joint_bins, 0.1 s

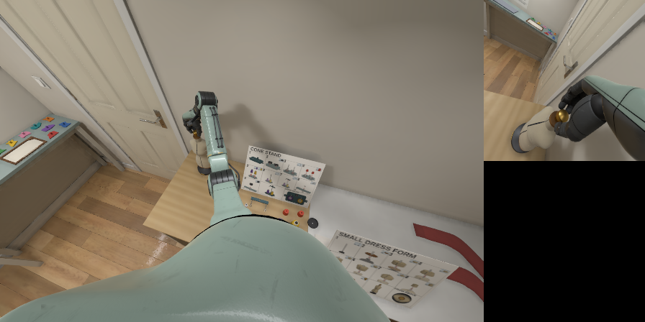R joints -26 43 75 21 -87 -33, 685 386 352, 1 -1 -100, 46 89 -1, 30, tips 19 32 149, 31 81 150, 8 81 150, -13 48 79. Torso joints 772. Base. Head 12 54. Camera 101 15 983, 57 12 -81, 20 -98 0

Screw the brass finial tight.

130 136 111 140 122 100 51 128 130 128 128 126 128 128 126 128 128 128 128 128 128 128 128 128 128
